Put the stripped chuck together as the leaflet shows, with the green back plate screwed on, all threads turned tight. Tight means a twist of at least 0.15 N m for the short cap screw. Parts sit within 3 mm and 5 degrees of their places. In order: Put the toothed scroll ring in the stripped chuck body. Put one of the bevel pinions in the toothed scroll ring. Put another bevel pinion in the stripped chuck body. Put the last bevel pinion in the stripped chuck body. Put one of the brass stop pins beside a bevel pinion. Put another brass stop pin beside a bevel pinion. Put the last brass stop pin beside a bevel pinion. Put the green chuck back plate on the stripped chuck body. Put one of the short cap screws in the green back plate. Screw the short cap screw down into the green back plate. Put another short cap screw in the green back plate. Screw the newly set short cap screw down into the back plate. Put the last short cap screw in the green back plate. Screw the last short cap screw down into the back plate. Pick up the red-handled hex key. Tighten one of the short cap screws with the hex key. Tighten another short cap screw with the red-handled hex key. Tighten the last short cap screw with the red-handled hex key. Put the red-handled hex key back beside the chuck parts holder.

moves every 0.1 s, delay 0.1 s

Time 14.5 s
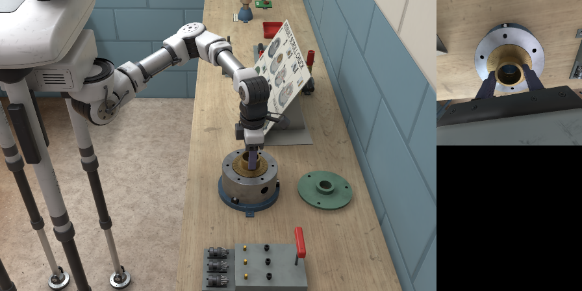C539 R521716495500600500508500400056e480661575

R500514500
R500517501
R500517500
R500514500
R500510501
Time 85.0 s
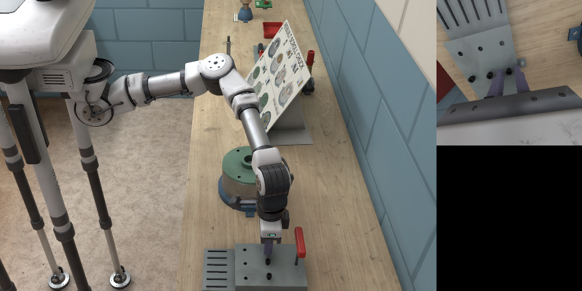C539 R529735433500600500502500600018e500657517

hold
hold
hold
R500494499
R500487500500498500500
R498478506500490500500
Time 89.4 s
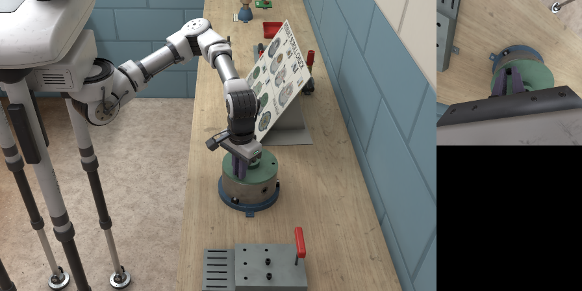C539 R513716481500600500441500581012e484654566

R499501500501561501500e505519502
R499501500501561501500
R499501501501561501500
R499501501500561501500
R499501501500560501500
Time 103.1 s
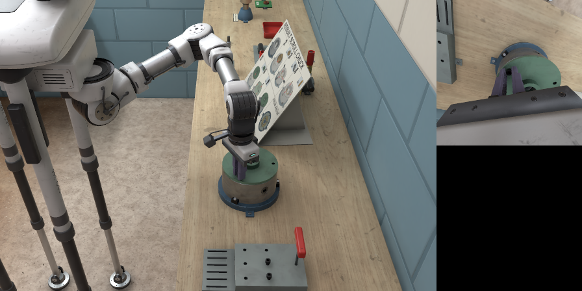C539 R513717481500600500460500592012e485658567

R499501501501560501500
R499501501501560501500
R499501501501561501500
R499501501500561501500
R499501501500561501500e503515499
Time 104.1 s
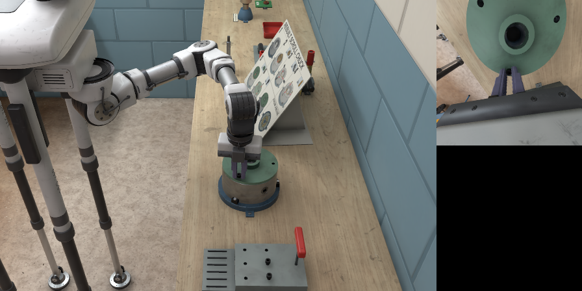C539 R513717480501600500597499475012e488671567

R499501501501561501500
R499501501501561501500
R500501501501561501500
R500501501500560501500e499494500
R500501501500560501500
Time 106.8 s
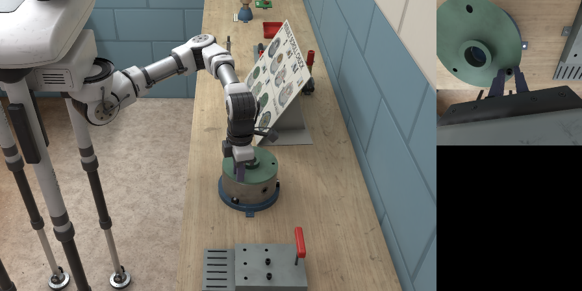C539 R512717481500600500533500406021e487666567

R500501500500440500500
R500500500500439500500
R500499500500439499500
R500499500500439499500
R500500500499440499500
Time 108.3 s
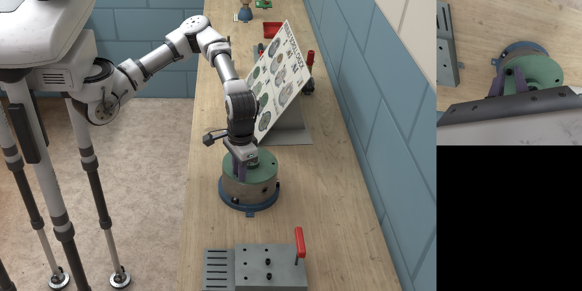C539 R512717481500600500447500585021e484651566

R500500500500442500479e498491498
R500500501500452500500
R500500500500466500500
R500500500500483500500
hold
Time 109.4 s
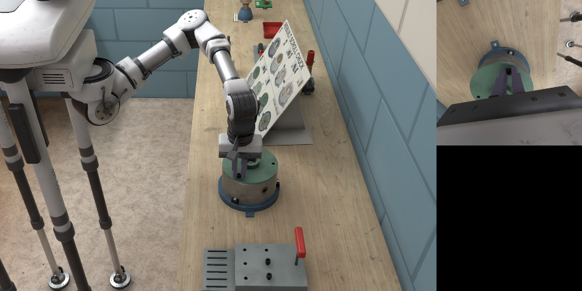C539 R512717481499600500400499504011e482647565

R500500500500541500500
R500500500500553500500
R499500500500559501500e506520502
R499500500500561501500
R499500500500561501500
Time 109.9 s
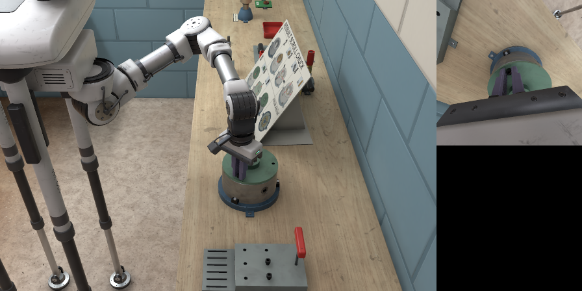C539 R513717481500600500440500580011e485656566

R499500500501561501500
R499501500501561501500
R498501501500560501500
R498501501500560501500
R498501501501561501500
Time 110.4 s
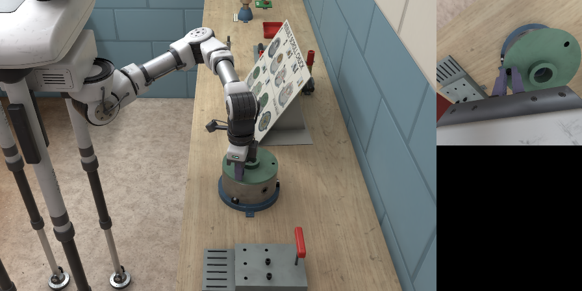C539 R513717480501600500536500593011e486662567

R498501501501561501500e504516499
R499501501501561501500
R499501502501561501500
R499501502501560501500
R499501502501560501500
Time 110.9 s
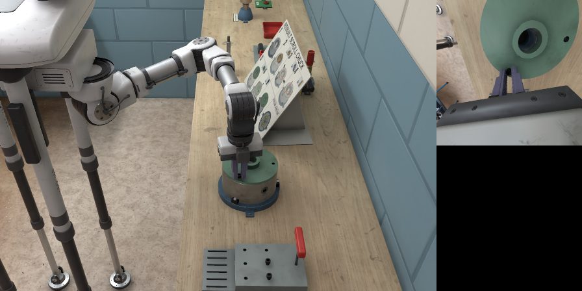C539 R513717480501600499600499508011e488669567

R499501502501561501500
R500501502501561501500e499496501
R500501502501561501500
R500501501501560500500
R500501501501560500500
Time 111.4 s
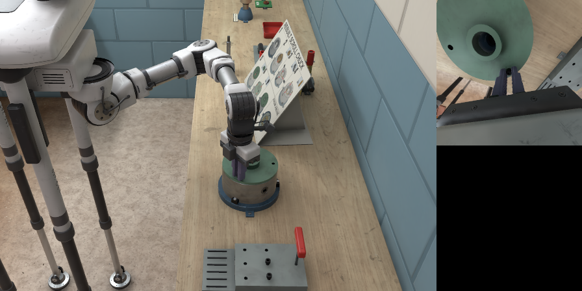C539 R512717480500600499550499414011e488671567

R500501501501561500500e500497499
R500501501501561501500e499489499
R500501501501561501500
R500501500500558500510
R500501500500547500500
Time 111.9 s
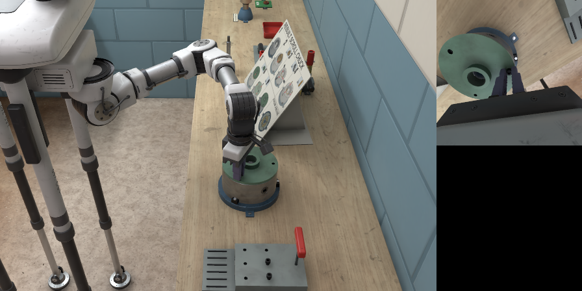C539 R512717481500600500436500423011e488672567

R500501500500533500500
R500501500500518500500
hold
hold
hold
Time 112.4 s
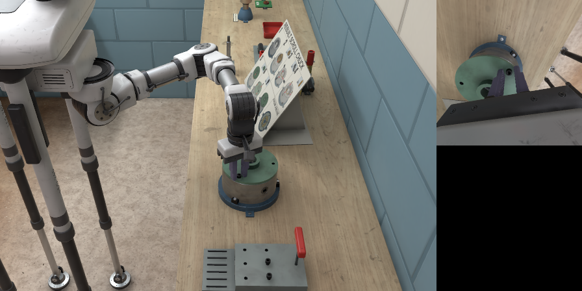C539 R512718481500600500410500456021e488673567

hold
hold
R500493500500498500500
R500484498500493500500
R502476493500475500500
R504473486500456500500
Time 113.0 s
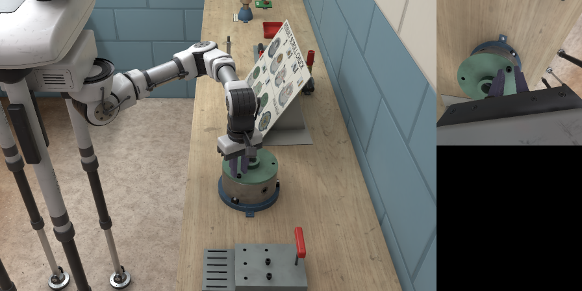C539 R512713480500600500414500448021e489671566

R506479478500446500500
R508489471500444499500
R509499469500444499500
R508504469499443499500
R508507471499443500500
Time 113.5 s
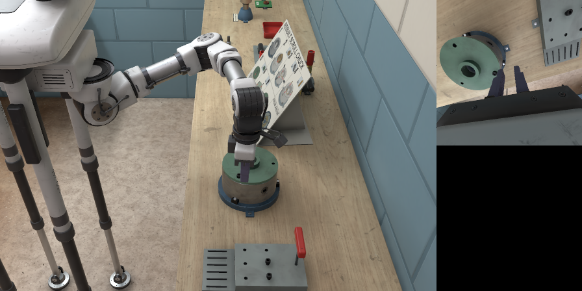C539 R516707467500600500497500400021e493659555

R508508472499443500500
R508509472500443499500
R508510473500444499500
R508511473499444499500
R508512473499443499500
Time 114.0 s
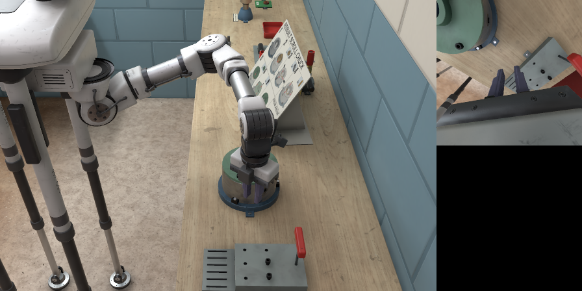C539 R521712450500600500590500456021e497653537

R508512473499443499500
R507513473499444499500
R507513473499444499500
R508514473499443500500
R508515473499443500500
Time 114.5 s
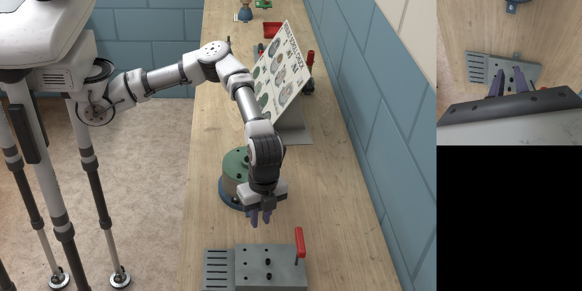C539 R525720436500600501583500556021e499652522

R508516473499445499500
R507516474499448499500
R506516476499454499500
R505513483500466500500
R503509490500479500500
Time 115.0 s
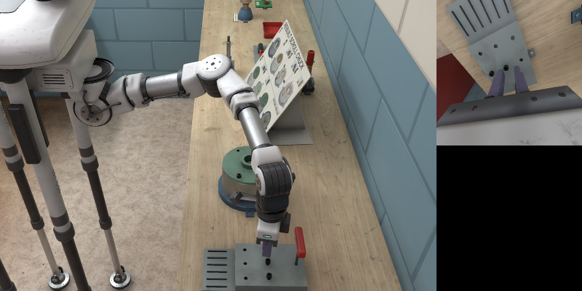C539 R528728424500600501515499599021e499654509

R501505496499490500500
hold
hold
hold
R500505500
R501510501
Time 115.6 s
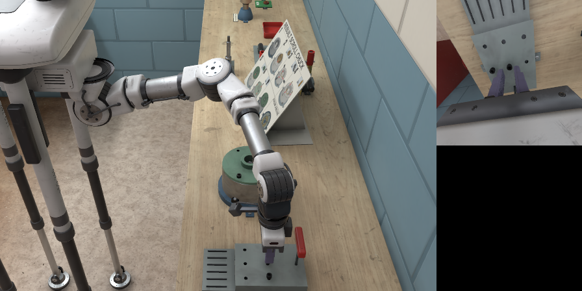C539 R529730422500600500501500600021e499655506

R501512501
R501511500
R500507500
hold
hold
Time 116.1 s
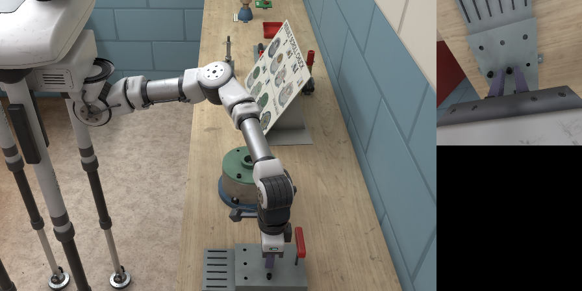C539 R529735422499600500502500600021e500658506

R500500500500500500478
hold
hold
hold
hold
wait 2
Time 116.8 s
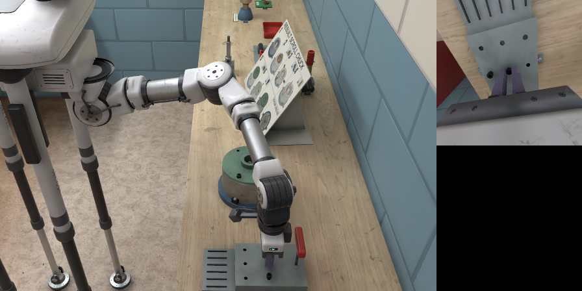C539 R529735422499600500502500600012e500658506

hold
R500493500
R500485502500498500500
R501476510500490500500
R502470522500480500500
R504469539500469500500e498486537
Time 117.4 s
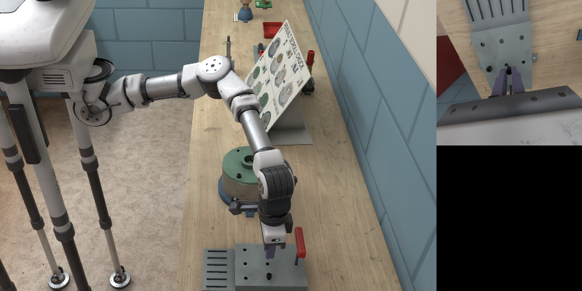C539 R529727425500600500491500600012e499654508

R506472553500461500500e499496551
R508477560500456501500e497502557
R507480562500453501500e493500555
R507483563500452501500e489501555
R507485564500452500500e484496552
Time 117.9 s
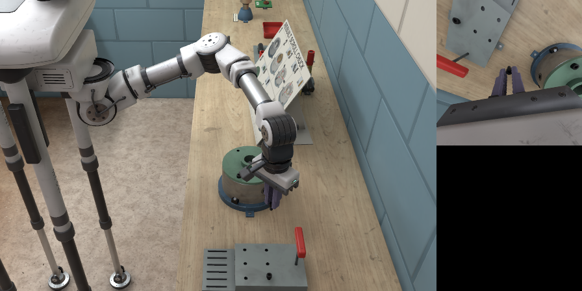C539 R533713454500600499424500566012e497650534

R508488565500453501500e480495549
R508491564500455501500e480501546
R507496559501461500500e481503540
R506501550501468500500e481498532
R504507533500478500500
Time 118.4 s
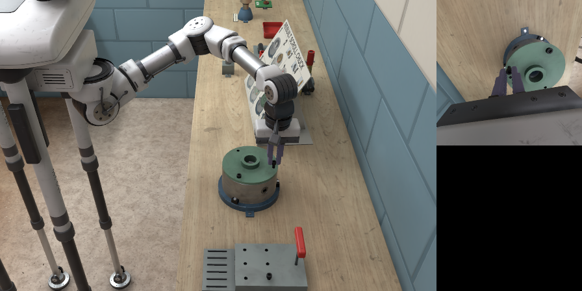C539 R537709487500600500400500491012e487650560

R502510517500487500500
R501507506
R501503501
R500500500500500500500
hold
R500500500
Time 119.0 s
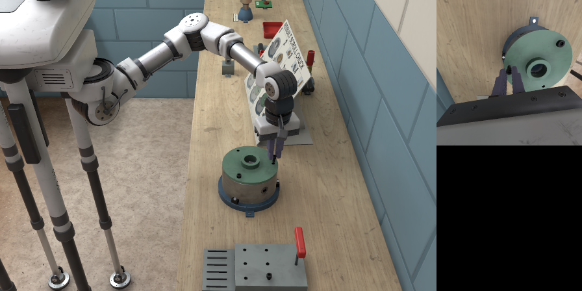C539 R537712494500600500403500474012e483650566

R500503500
R500505501
R500505502
R500505501
R499506500
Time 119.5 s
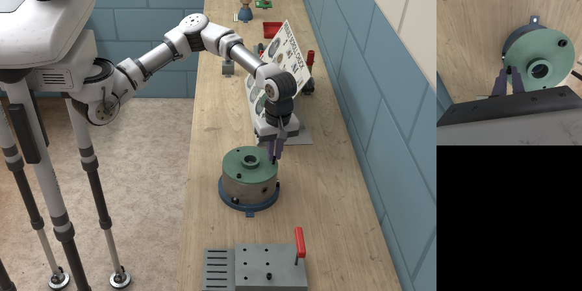C539 R537713495500600500403500474012e483650567

R500506500
R500505501
R500505500
R500504500
hold
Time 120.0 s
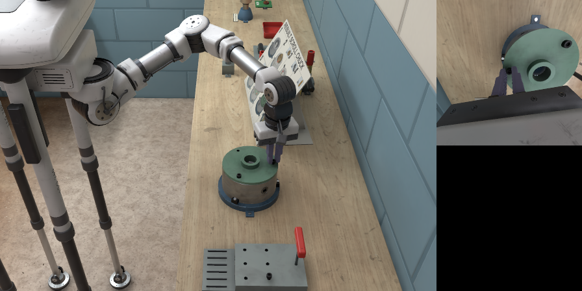C539 R537716495500600499403500475012e483652567

hold
R500502500500511500500
R500502500501525500500
R500502500501541501500
R500502500500553501500
R500502500500559501500
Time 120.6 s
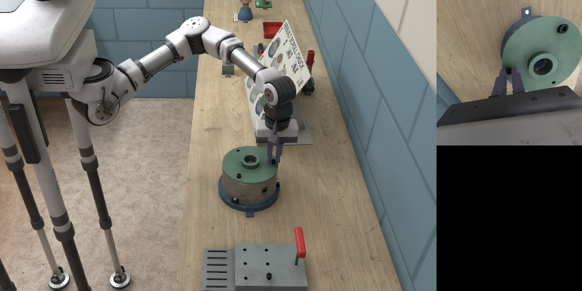C539 R537716495500600500400500508012e484654567

R499503500500561501500
R499503500500562501500
R499503501501562501500e503515502
R499503501501561501500
R499503501501561501500
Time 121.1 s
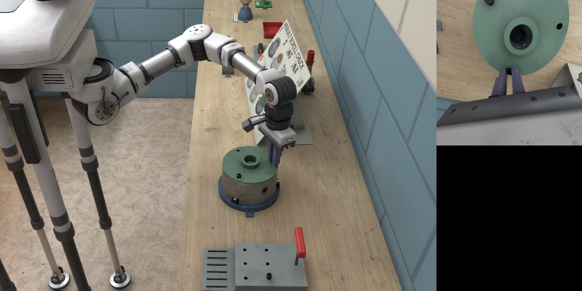C539 R538716494500600500473500596012e486661568

R499503501501561501500
R498503501501561501500
R498503501501562501500
R499503502501562502500
R499503502501561502500
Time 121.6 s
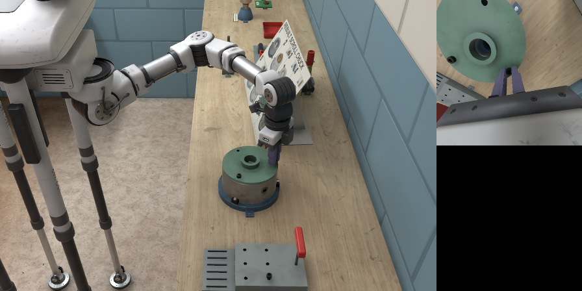C539 R538716494501600500567499574012e486665568

R499503502501561501500
R499503502501561501500
R499503502501561501500
R499503502501561501500
R499503502501561501500e501512501
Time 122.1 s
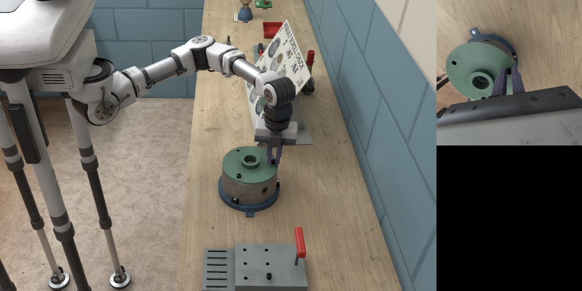C539 R537716494501600500596499472012e487668568

R500503502501561501500
R500503502501561501500
R500503502501562501500
R500503501501562501500
R500503501501561501500
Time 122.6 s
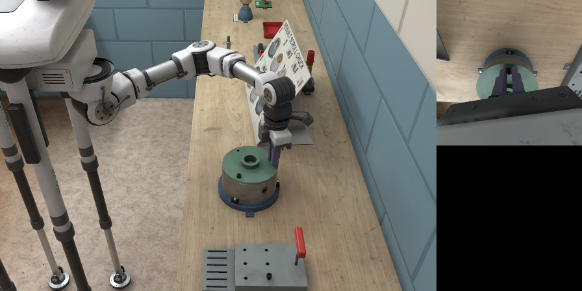C539 R537716494501600499516499401012e487672568

R500503501501559501510
R500503501501547501509
R500503501500533500500
R500503500500518500500
hold
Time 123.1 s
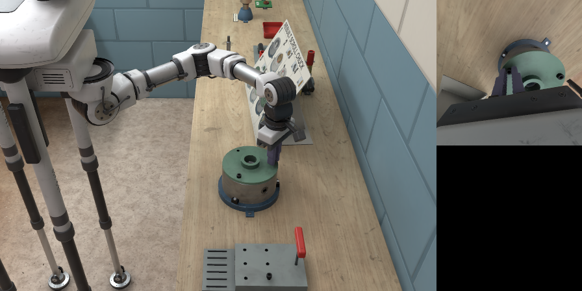C539 R537716495500600499432500427016e487674568

R500500500
hold
hold
hold
R500500500500489500500
R500500500500474500500e499490500
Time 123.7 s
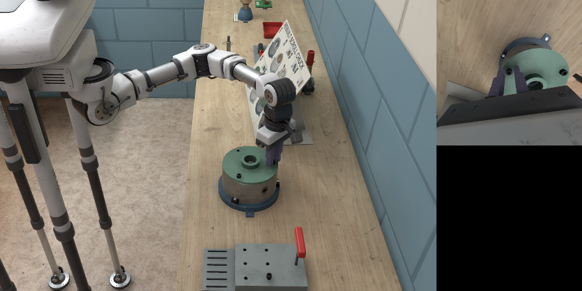C539 R537717495500600499428500431021e488674568

R500500500500458500500e497481501
R500500501500446500500
R500500501500441499500
R501500500500440499500
R500500499500440500500
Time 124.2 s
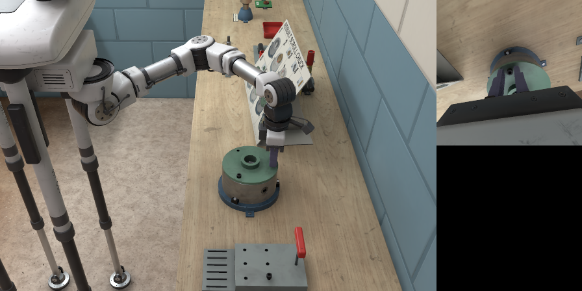C539 R537717495500600500498500400021e486668569

R500500500500439500500
R500500500500439499500
R500500500499439499500
R500500500499439499500
R500500500500440500500
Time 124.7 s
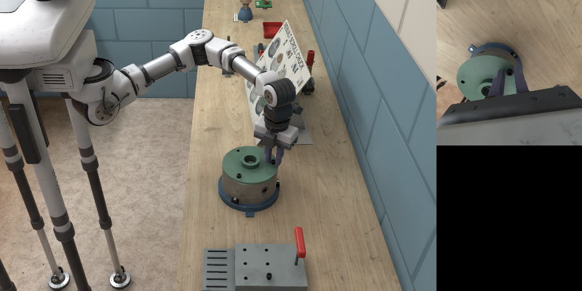C539 R537717495500600500589500455021e486663568

R500499500500440500500
R500499500500439499500e499493499
R500500500500439499500e500500500
R500500500499440499500
R501500500499440499500
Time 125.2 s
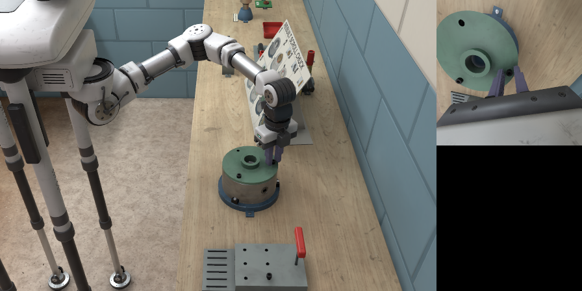C539 R537717495500600501579500561021e485659568

R500499500500439500500
R500500500500439500500
R500500500500439499500
R500500500500439499500
R500499500499440500500e498491498
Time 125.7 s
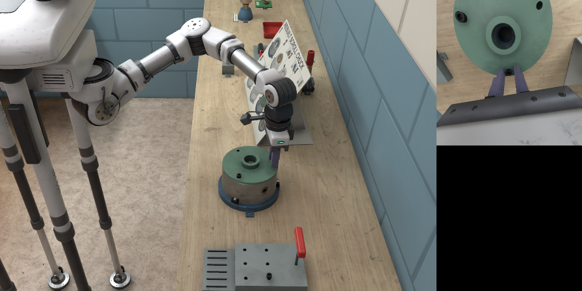C539 R537717495500600500480500598021e484653567

R500500500499440500500e499497500
R500501500500439500500e501504501
R500500500500439500500e501505501
R500500500500442499479
R500500500500453499500
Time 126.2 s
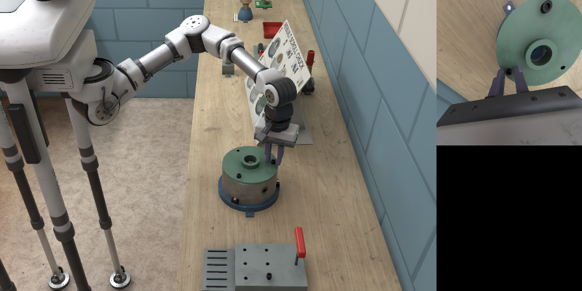C539 R537717495499600500403499525021e483652566

R500499500500466500500
R500500500500481500500
hold
hold
hold
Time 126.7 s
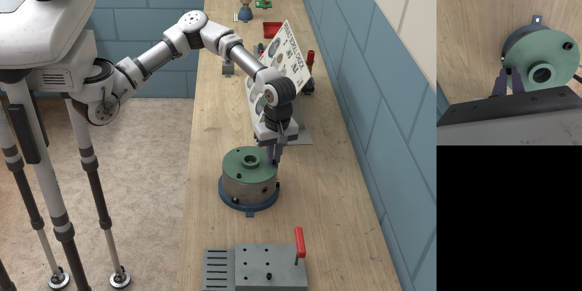C539 R537717495500600500404500472012e482648566

hold
hold
R500501500500512500500
R500501500500525500500
R500501500500541501500e504514504
R500501500500554501500
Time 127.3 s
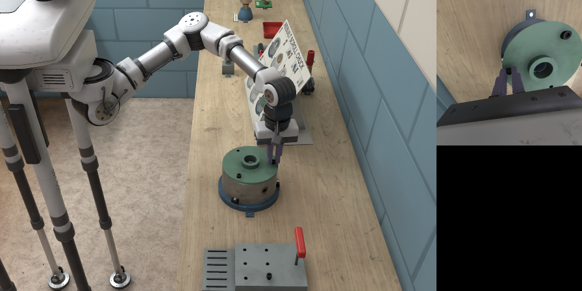C539 R537717495500600500400500506011e483651566

R500501500500560501500
R499501500500561500500
R499501500501561500500
R499501501501561501500
R499501501501562501500
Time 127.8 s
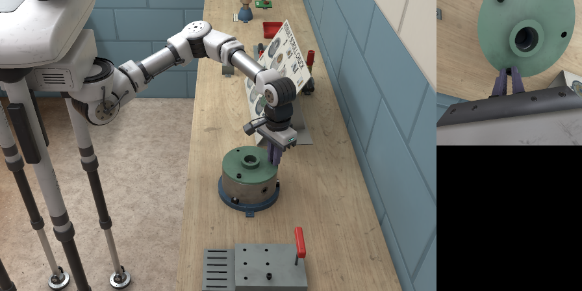C539 R538717494500600500450500587011e484656568

R499501501501562501500
R499502501501561501500
R498502501501561501500
R498502501501561501500e502513501
R499502502501561501500
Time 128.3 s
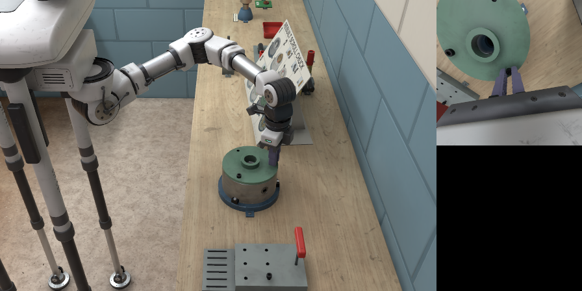C539 R538717494501600500557500582011e486662568

R499502502501561501500
R499502502501562501500
R499502502501562501500
R499502502501561501500
R499502502502561501500
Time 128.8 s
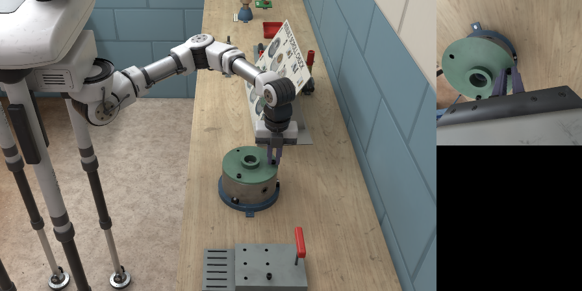C539 R538717494501600499599499484011e486667569

R500502502502561501500
R500502502501561501500
R500502502500561501500
R500502502501561501500
R500502502501561500500
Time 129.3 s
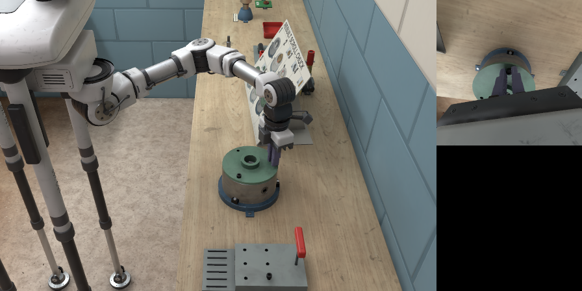C539 R537717494500600499529499404011e487670568

R500502501501561500500
R500502501501559501510
R500502501500548501500
R500502501500534501500
R500502501500518500500
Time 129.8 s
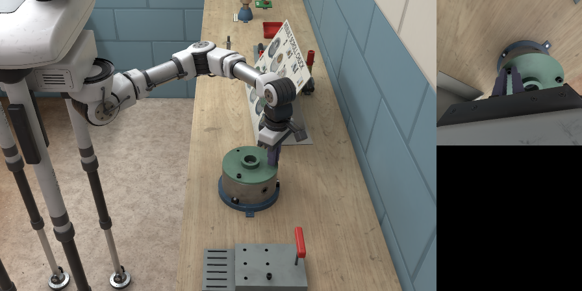C539 R537717495500600499433499426014e487673568

R500502500
R500500500500501500500
hold
hold
hold
R500500500500488500500
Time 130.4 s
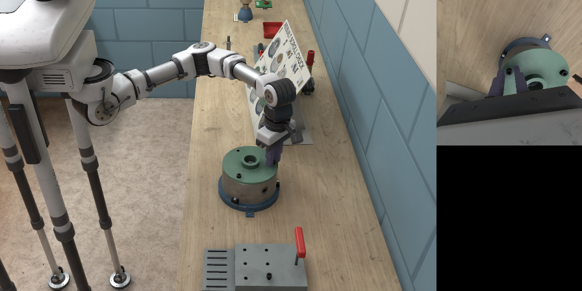C539 R537717495500600499429499430021e487673568

R500500500500475500500e501502499
R500500500500459500500
R500500500500447499500
R500500500500441499500
R500500500500439500500
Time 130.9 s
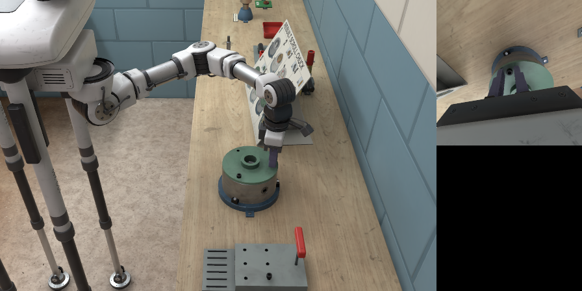C539 R537717495501600500487500401021e487672569

R500500500500439500500
R500500500500439500500
R500500500500440500500
R500499500500440499500e500496499
R500499500500439499500
